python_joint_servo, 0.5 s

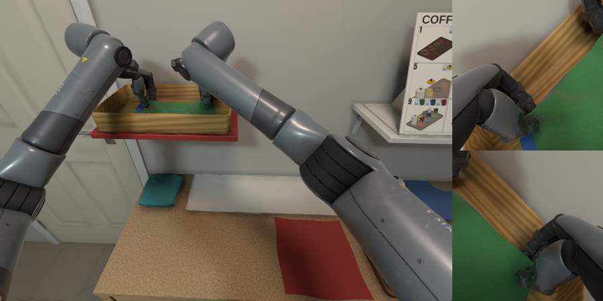R joints 90 7 -46 53 43 -78 40, 715 133 408, 6 2 -100, 96 28 7, 12, tips 17 32 124, 25 62 125, 6 59 125, -13 41 67. L joints 55 53 -16 87 55 -85 16, 701 322 410, 9 -1 -100, -99 15 -9, 7, tips 17 -35 124, 24 -58 125, 6 -60 125, -13 -40 66. Torso joints 666. Base. Head 6 38. Camera 136 9 673, 78 8 -62, 10 -99 0
right.servo_j([1.564, 0.119, -0.795, 0.923, 0.755, -1.362, 0.704])
right.gripper.move(0.012)
right.move_thumb(0.017, 0.032, 0.124)
right.move_index(0.025, 0.062, 0.125)
right.move_middle(0.006, 0.059, 0.125)
right.move_ring(-0.013, 0.041, 0.067)
left.servo_j([0.957, 0.923, -0.284, 1.520, 0.958, -1.487, 0.278])
left.gripper.move(0.007)
left.move_thumb(0.017, -0.035, 0.124)
left.move_index(0.024, -0.058, 0.125)
left.move_middle(0.006, -0.060, 0.125)
left.move_ring(-0.013, -0.040, 0.066)
torso.move(0.666)
base.move(0.000, 0.000, 0.000)
head.move(0.104, 0.665)

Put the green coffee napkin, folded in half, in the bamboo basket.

right.servo_j([1.563, 0.118, -0.795, 0.925, 0.755, -1.363, 0.704])
right.gripper.move(0.000)
right.move_thumb(0.017, 0.040, 0.124)
right.move_index(0.023, 0.052, 0.125)
right.move_middle(0.006, 0.049, 0.125)
left.servo_j([0.952, 0.924, -0.283, 1.524, 0.958, -1.488, 0.279])
left.gripper.move(0.000)
left.move_thumb(0.017, -0.044, 0.124)
left.move_index(0.023, -0.049, 0.125)
left.move_middle(0.006, -0.050, 0.125)
